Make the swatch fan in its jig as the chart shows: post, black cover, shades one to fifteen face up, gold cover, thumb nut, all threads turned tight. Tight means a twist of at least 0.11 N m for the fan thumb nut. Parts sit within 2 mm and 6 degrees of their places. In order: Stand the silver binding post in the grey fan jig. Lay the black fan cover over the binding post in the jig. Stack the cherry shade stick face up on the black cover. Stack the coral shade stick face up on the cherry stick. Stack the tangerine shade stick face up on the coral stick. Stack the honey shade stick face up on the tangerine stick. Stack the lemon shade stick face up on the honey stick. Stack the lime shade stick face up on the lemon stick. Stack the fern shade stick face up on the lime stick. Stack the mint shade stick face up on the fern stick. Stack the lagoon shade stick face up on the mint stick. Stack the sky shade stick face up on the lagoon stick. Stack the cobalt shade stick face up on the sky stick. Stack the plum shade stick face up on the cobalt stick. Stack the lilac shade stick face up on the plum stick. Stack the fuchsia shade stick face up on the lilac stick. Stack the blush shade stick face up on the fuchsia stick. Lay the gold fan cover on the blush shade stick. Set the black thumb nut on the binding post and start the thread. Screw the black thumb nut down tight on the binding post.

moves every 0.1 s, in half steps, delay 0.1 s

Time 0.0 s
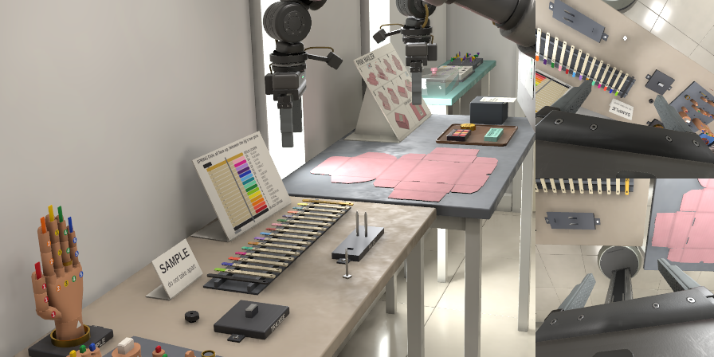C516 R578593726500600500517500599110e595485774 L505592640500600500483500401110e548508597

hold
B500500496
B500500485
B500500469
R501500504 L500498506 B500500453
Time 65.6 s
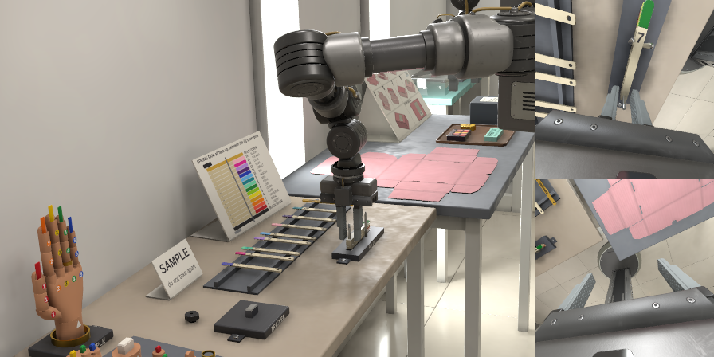C516 R612593758500600500561500579110e649485793 L533655672500600500591500459021e511554626

L500482500500494500500
L500464500500484500500e499472498
Re502500499 L500448500500466500500e500460494
L497446499500448500500e502458493
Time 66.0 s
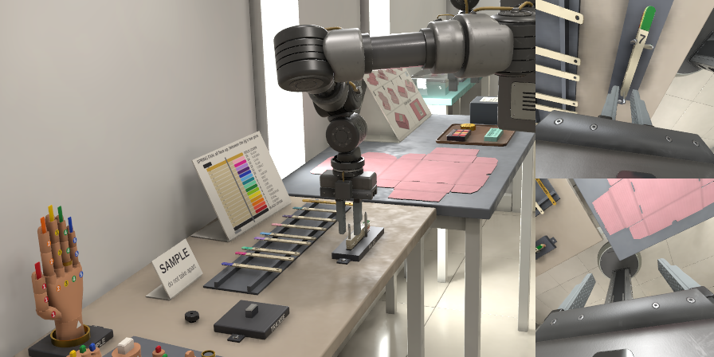C516 R612593758500600500561500579110e649485793 L533649672500600500595500470021e511549625

L480462496500440500500e503472482
Re502502499 L455482491500438500500
L437498486500432500500
L429502487500426500500
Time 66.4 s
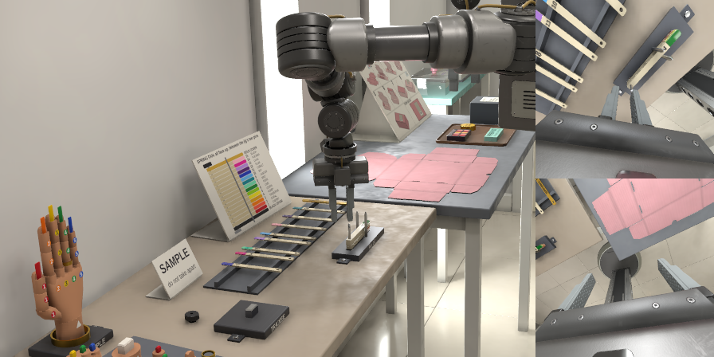C516 R613593758500600500561500579110e649485793 L526644671500600500599500514021e512546619

L426510485500422500500
L431522486500420500500
L433534487500420500500e501520491
L438540488498422501500e498522501
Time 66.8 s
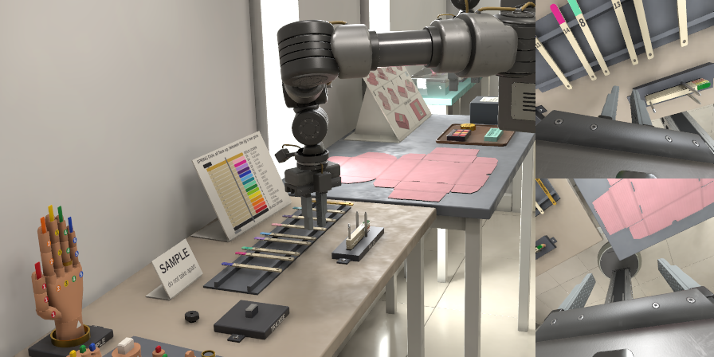C516 R613593758500600500561500579110e649485793 L512648668501600500577499564021e513549615

L448546487498428501500e497528505
L460546492501436502500e499528504
L477542494501460502500e499526509
L491532499501482502500e499522509
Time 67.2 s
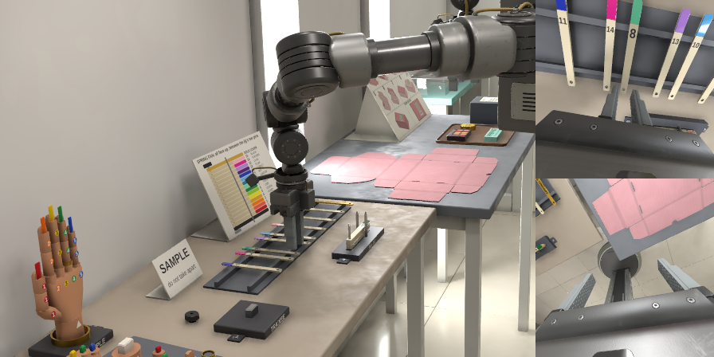C516 R612593758500600500561500579110e649484793 L503657666501600500543500590021e513554616

L500520500
hold
hold
hold
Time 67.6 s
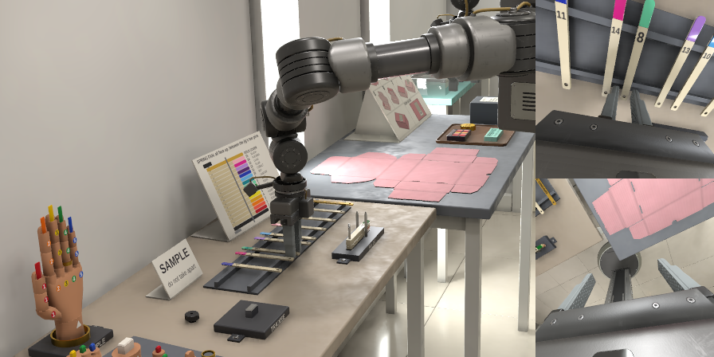C516 R612593758500600500561500579110e649485793 L503660666500600500541500591021e513556617

L500500500
L500500500500500500479
hold
hold
hold
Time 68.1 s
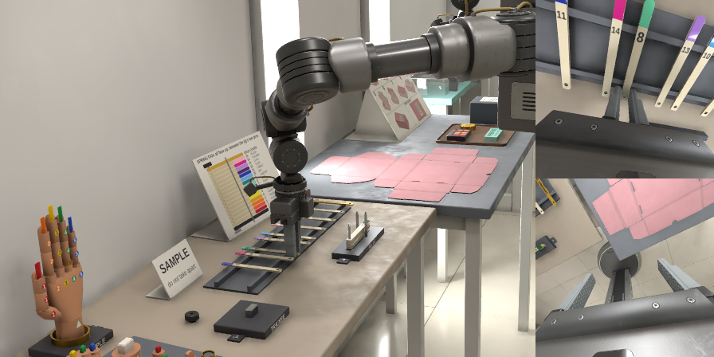C516 R612593758500600500561500579110e649485793 L503660666500600500541500591012e513556616

hold
hold
L500492500500504500500
L501476502500510500500
L511460503500530500500
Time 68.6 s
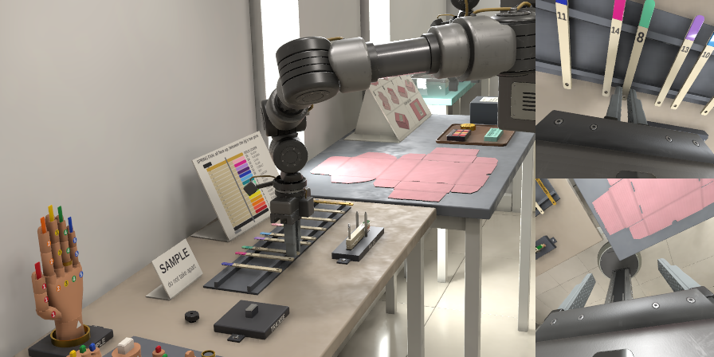C516 R612593758500600500561500579110e649485793 L503658666500600500544500590011e513555616

L527452506500556500500
L540454507500574500500
L547456510500582500500
L554462511499582498500e499468504
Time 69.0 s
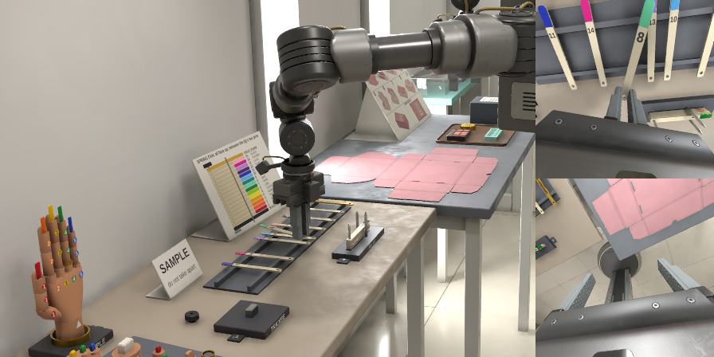C516 R612593758500600500561500579110e649485793 L510649667500600500579500561011e513549615

L559468513499582498500
L562478512499582498500
L565488513500582500500
L564496511500582500500
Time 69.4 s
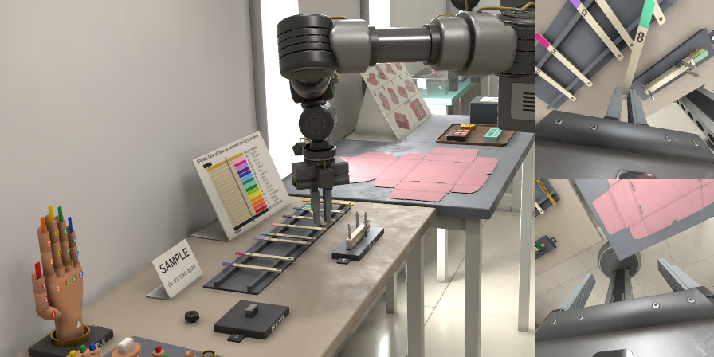C516 R612593758500600500561500579110e649485793 L522644670500600500600500508011e512546618

L562500512500578500500e496496533
L552502511499564498500e496496533
L536502508499544498500
L520504504500526500500
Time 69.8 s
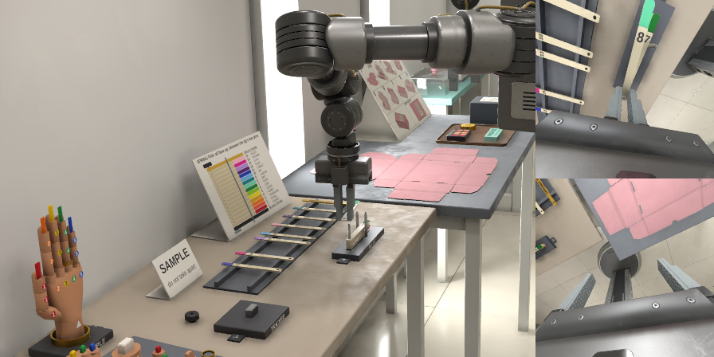C516 R612593758500600500561500579110e649484793 L533644672500600499593500463011e512545624

L507508502
L502510499
hold
hold
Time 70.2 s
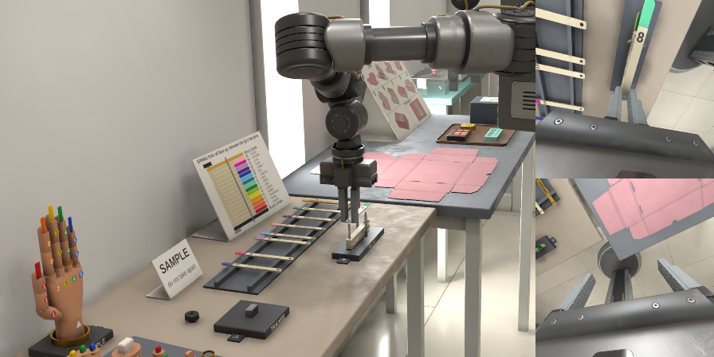C516 R612593758500600500561500579110e649484793 L534646672500600500591500459011e512546625

hold
L500502500
L500504500500498500500
L500508500
L500510500
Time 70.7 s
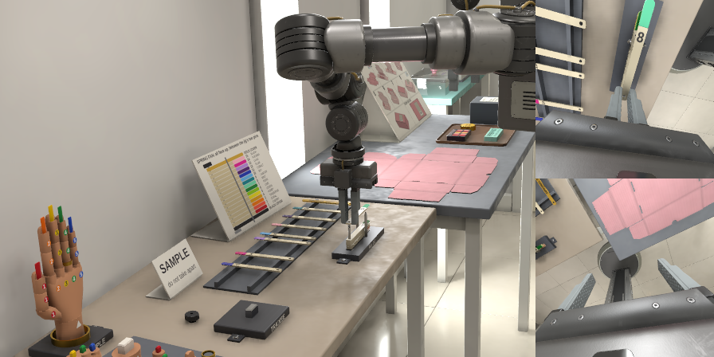C516 R612593758500600500561500579110e649484793 L534647672500600500591500460011e512547625

L500508500
hold
hold
hold
L500508500
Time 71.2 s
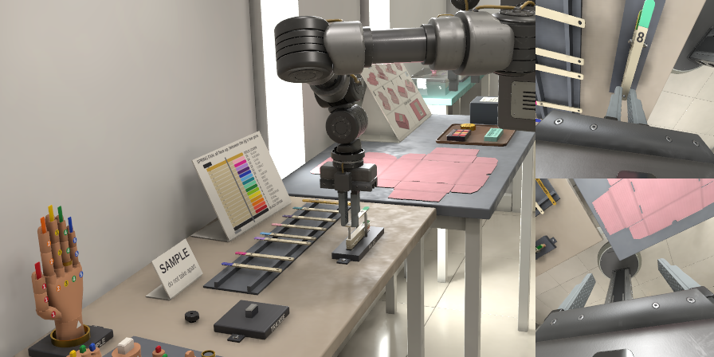C516 R612593758500600500561500579110e649484793 L533648672500600500591500460011e511548625

L500516500
L500526500
L500530500
L500526500
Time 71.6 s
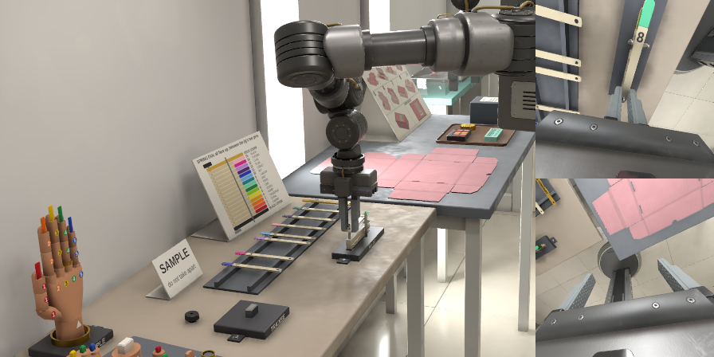C516 R612593758500600500561500579110e649484793 L533652672500600500591500460011e511551626

L500518500500500500510
L500508500
hold
hold
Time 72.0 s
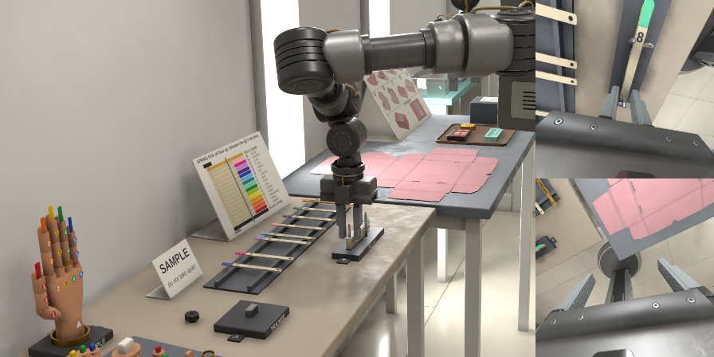C516 R612593758500600500561500579110e649484793 L533655672500600500591500460021e511553626

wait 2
L500484500500494500500
L500466500500486500500
L501452502500466500500
L502450506500448500500e501464497
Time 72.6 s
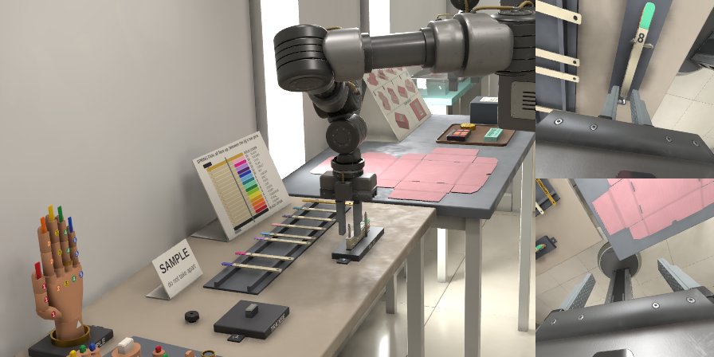C516 R612593758500600500561500579110e649484793 L533650672500600500594500466021e511549625

L500464540500438500500e499470536
L498484576500436500500e499486578
L497494612500430500500e500494607
L497500626500422500500
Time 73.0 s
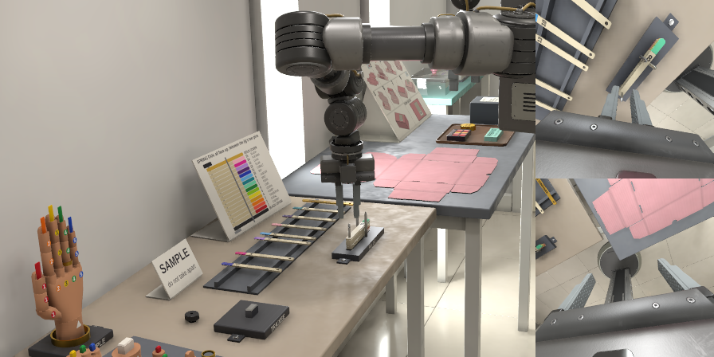C516 R613593758500600500561500579110e649485792 L533644682500600500600500508021e511546637

L498502635500418500500
L499514630500418500500
L499526626500420500500
L498540622500420500500
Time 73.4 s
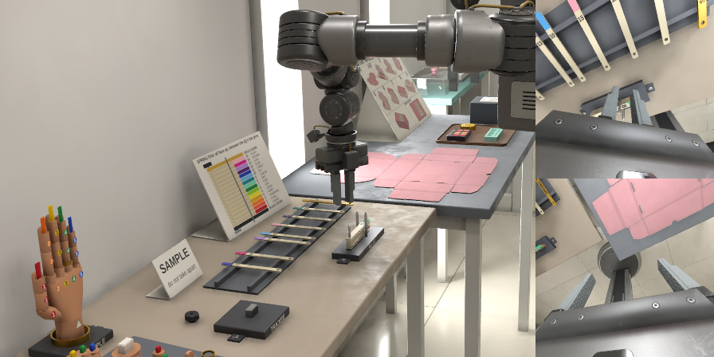C516 R612593758500600500561500579110e649484793 L533646709500600500580500560021e515550661

L498550609501428502500
L499556592501438502500
L498550555501462502500
L498540521
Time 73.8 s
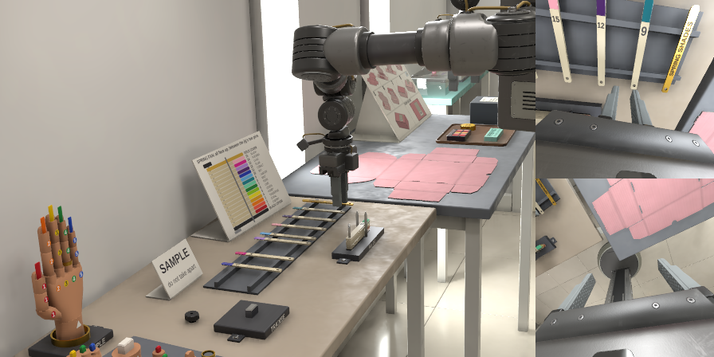C516 R612593758500600500561500579110e649484793 L533656730501600499544501590021e523560678

L496522501
hold
L499502498
hold
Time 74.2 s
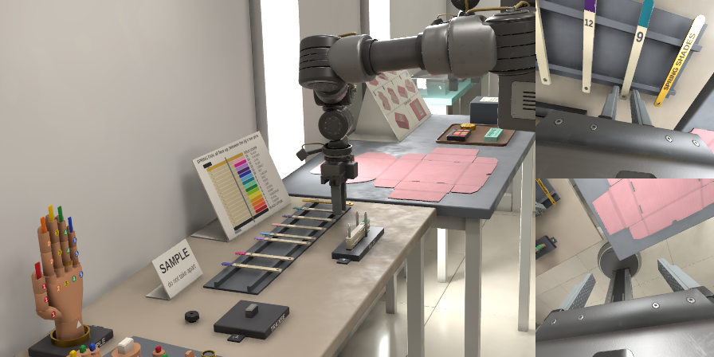C516 R612593758500600500561500579110e649484793 L532660731500600499541500591021e523562678

hold
L500500500500500500479
hold
hold
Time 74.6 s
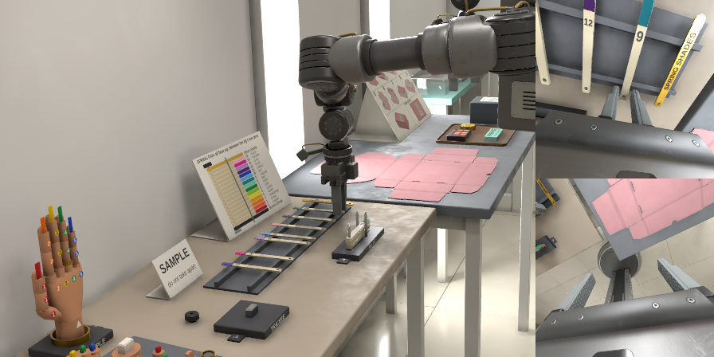C516 R612593758500600500561500579110e649484793 L532660731500600499541500591021e523562678

hold
hold
hold
L499488498500502500500
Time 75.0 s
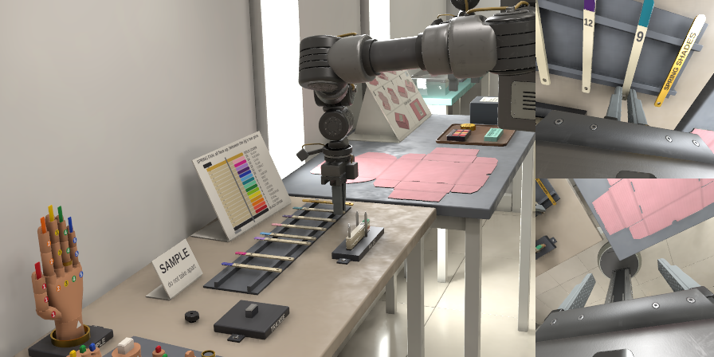C516 R612593758500600500561500579110e649484793 L532660731500600499541500591011e523562678

L500470494500504500500
L499454471500520500500
L501448437500550500500e470444444
L501450410500574500500
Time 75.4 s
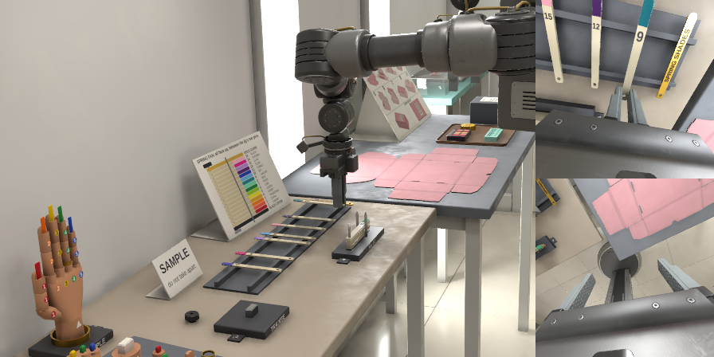C516 R612593758500600500561500579110e649485793 L532652725500600500555500583011e520555673

L501454395499584498500
L502462391499586498500
L503474388499586498500
L503486388499586498500
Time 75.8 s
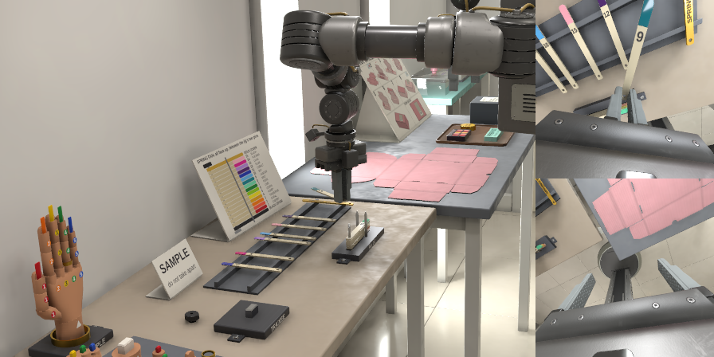C516 R612593758500600500561500579110e650485792 L533645703500600500592500538011e513546654

L502494386499586498500
L503500388500582500500e491486402
Re496498499 L502502393500580500500e495490403
L502500413500566500500
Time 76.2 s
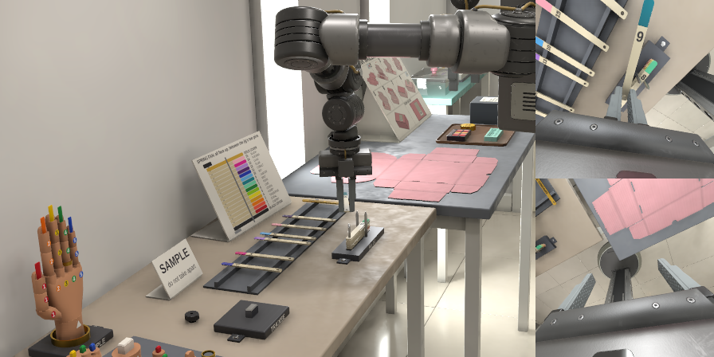C516 R612593758500600500561500579110e649484793 L533644681500600501598500481011e511544633

L501502437498548501500
L500502466498528501500
L500508487
L501510497
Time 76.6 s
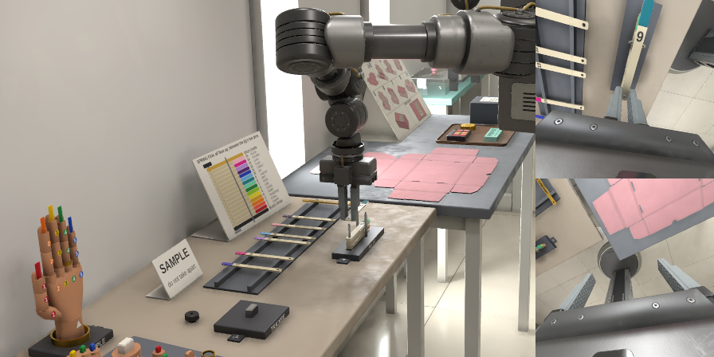C516 R613593758500600500561500579110e649485793 L533645672500600500591500459011e512545625

hold
L500502500
hold
hold
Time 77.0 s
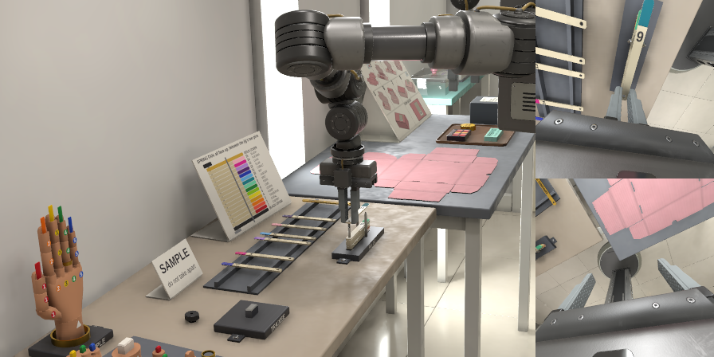C516 R612593758500600500561500579110e649485792 L533646672500600500591500459011e512545625

L500502500
L500506500
L500510500
L500510500
hold
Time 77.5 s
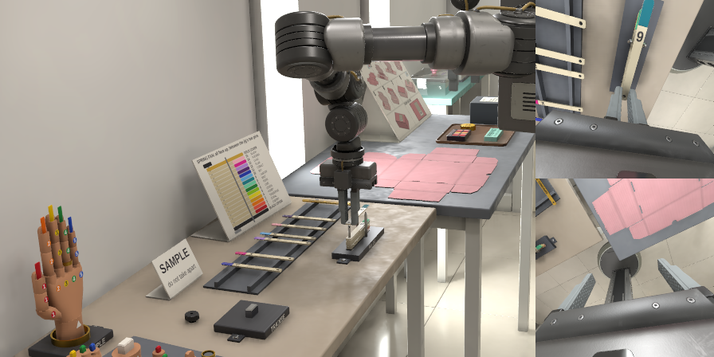C516 R612593758500600500561500579110e649485792 L533647672500600500591500459011e512546625

hold
hold
L500508500
L500516500
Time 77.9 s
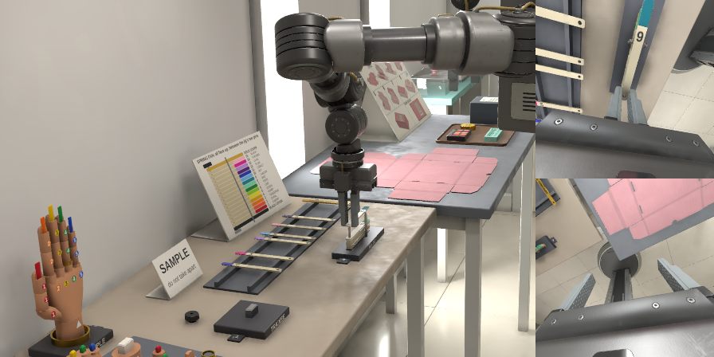C516 R612593758500600500561500579110e649485792 L533648672500600500591500459011e511547625

L500524500
L500526500
L502522499
L502516499500502500510
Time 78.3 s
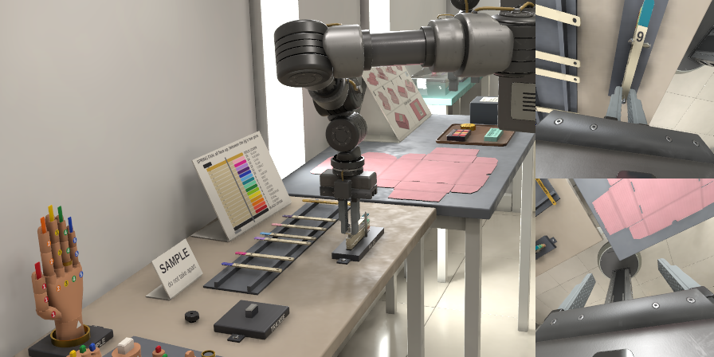C516 R612593758500600500561500579110e649485792 L533653672500600500591500459011e511551626

L500508500
hold
hold
hold
